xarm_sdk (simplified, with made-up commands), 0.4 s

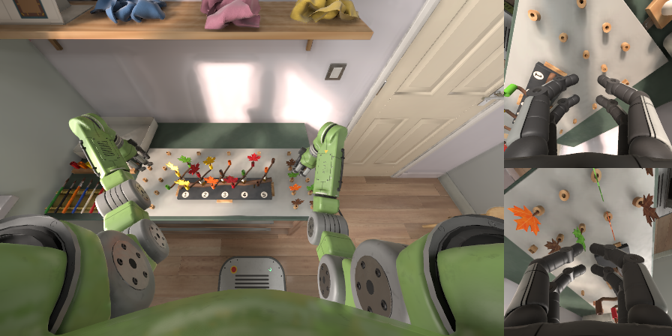R 527 -217 959, 8 22 -97, -92 40 2, 8, tips 19 -14 144, 18 10 143, -18 12 143, -18 -11 143. L 549 496 984, 12 -17 -98, 81 59 0, 27, tips 19 21 147, 18 -22 147, -18 -21 147, -18 21 147. Base. Head 0 57. Camera 104 1 1625, 54 0 -84, 0 -100 0
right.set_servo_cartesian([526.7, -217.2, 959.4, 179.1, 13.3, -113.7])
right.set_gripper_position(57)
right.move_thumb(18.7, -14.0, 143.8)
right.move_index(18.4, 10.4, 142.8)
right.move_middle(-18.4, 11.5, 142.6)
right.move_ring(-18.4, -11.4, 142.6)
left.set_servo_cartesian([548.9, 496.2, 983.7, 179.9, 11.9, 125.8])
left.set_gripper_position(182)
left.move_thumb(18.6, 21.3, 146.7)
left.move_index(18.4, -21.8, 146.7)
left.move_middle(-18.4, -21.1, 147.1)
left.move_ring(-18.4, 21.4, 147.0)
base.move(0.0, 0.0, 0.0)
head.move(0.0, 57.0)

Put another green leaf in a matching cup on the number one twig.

right.set_servo_cartesian([538.1, -211.5, 926.4, 179.4, 16.5, -96.8])
right.set_gripper_position(179)
right.move_thumb(18.7, -20.9, 145.8)
right.move_index(18.4, 22.0, 146.4)
right.move_middle(-18.4, 21.4, 146.3)
right.move_ring(-18.4, -22.0, 146.1)
left.set_servo_cartesian([548.9, 496.1, 983.6, 179.9, 11.8, 125.8])
left.set_gripper_position(185)
left.move_thumb(18.6, 21.1, 146.7)
left.move_middle(-18.4, -21.2, 147.0)
left.move_ring(-18.4, 21.5, 147.0)
head.move(-0.1, 57.0)
